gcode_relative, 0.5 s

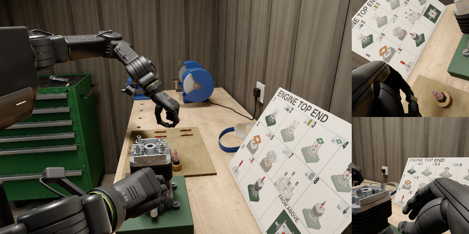R 482 -98 175, -18 76 -63, 79 49 36, 11, tips 13 27 105, 18 51 105, 3 51 105, -10 52 102, -23 53 92. L 458 250 146, 0 0 -100, -97 23 1, 2, tips 15 -27 90, 16 -46 92, 5 -37 54, -8 -35 48, -18 -35 44. Base. Camera 625 -479 462, -18 92 -35, 98 18 -4

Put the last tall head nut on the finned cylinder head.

T1 G91 G1 X0.1 Y-0.3 Z-0.1
T2 G91 G1 X11.5 Y-86.5 Z35.2 A-0.1 B0.3 C20.0 S0.6
